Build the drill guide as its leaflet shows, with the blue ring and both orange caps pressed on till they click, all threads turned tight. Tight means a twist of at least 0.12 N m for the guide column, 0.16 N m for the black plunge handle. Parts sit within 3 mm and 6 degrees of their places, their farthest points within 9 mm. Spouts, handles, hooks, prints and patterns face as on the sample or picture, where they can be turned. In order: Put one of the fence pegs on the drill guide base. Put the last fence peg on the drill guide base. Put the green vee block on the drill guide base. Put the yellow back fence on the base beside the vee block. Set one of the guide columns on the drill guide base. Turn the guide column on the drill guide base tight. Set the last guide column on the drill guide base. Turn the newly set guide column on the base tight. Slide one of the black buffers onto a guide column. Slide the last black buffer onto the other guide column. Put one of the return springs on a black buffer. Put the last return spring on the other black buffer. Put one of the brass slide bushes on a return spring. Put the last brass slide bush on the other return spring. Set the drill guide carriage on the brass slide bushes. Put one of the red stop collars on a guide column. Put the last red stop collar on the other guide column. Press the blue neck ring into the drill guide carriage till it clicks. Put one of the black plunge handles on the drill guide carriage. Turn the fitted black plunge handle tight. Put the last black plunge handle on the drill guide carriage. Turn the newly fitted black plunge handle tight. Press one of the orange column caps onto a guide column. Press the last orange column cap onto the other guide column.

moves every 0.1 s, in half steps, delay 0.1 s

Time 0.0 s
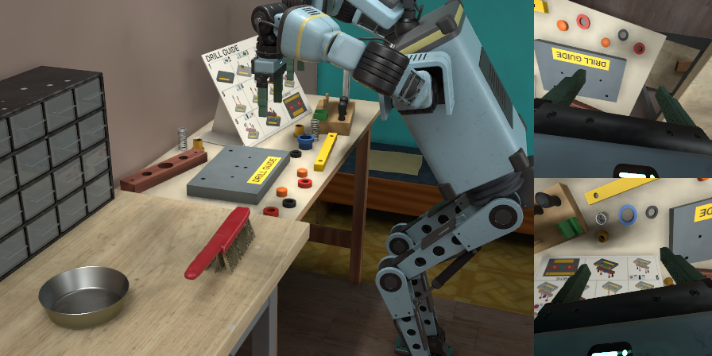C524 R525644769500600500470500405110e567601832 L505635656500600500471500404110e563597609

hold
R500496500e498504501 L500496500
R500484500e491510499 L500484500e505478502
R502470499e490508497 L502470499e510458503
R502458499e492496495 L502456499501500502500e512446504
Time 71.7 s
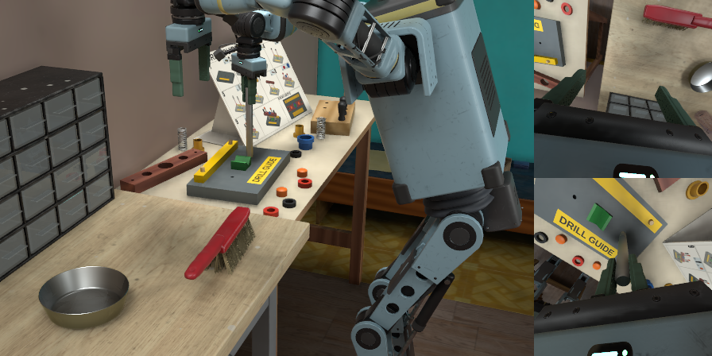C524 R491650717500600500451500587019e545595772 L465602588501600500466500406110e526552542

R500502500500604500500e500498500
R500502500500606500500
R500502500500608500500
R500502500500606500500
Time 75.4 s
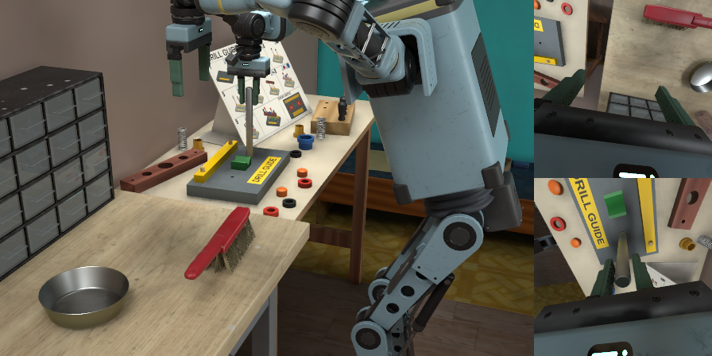C524 R491651717500600500402500522028e545594772 L465602588501600500466500406110e526552542

R500498500500396500500e500498500
R500500500500394500500
R500500500500394500500
R500500500500392500500e500498500
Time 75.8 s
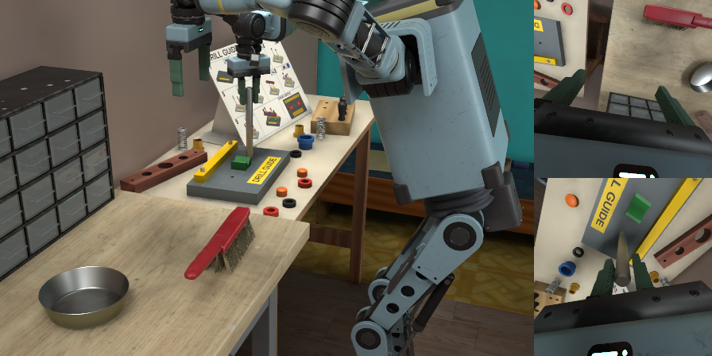C524 R491651717500600500421500439028e545595772 L465602588500600500466500406110e526552542

R500498500500394500500
R500498500500394500500
R501500502502392499500
R501500502502392499500e499498498
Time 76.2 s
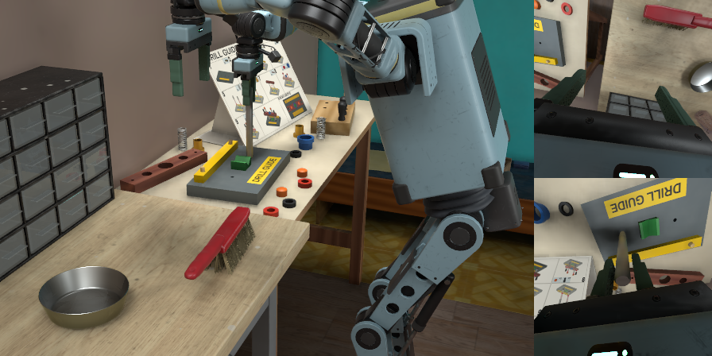C524 R491651717500600500488500401028e545595772 L465602588500600500466500406110e526552542

R500500500500394500500
R499500498500394500500
R500502500499394498500e497498499
R498498501500394500500
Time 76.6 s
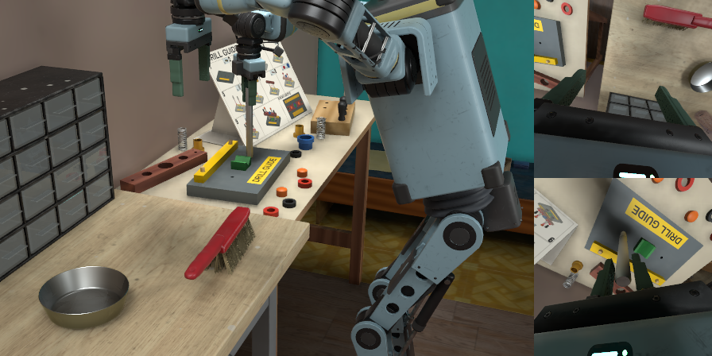C524 R491651717500600500554500416028e545596772 L465602588500600500466500406110e526552542

R500498500500394500500
R502498499500394500500
R500500500500392500500e499498498
R498500501500392500500
